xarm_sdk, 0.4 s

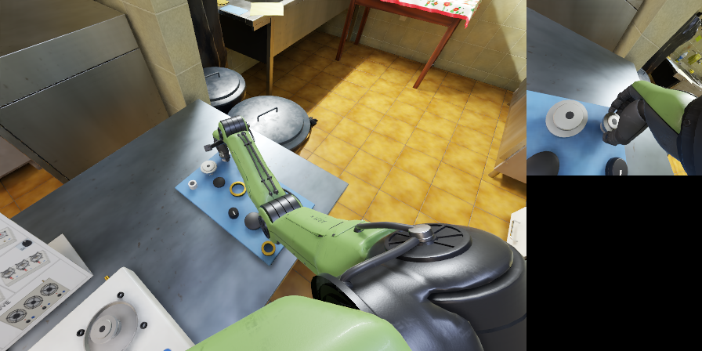R 676 -142 42, 0 0 -100, 100 3 0, 37, tips 15 18 125, 24 69 126, 6 70 126, -10 40 67. Base. Head -26 54. Camera 115 -32 672, 52 -25 -81, -44 -90 0
arm.set_servo_cartesian([675.7, -141.9, 42.1, -179.9, -0.1, 91.8])
arm.set_gripper_position(324)
arm.move_thumb(15.0, 17.9, 125.2)
arm.move_index(24.1, 69.1, 126.4)
arm.move_middle(6.2, 69.9, 126.4)
arm.move_ring(-10.1, 40.3, 66.5)
base.move(0.0, 0.0, 0.0)
head.move(-25.9, 54.5)

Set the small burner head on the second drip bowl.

arm.set_servo_cartesian([675.9, -142.0, 44.0, -179.9, -0.1, 91.8])
arm.set_gripper_position(171)
arm.move_thumb(18.2, 53.9, 112.3)
arm.move_index(22.1, 55.2, 121.2)
arm.move_middle(5.3, 56.4, 119.3)
arm.move_ring(-10.1, 40.3, 61.8)
head.move(-25.8, 54.5)
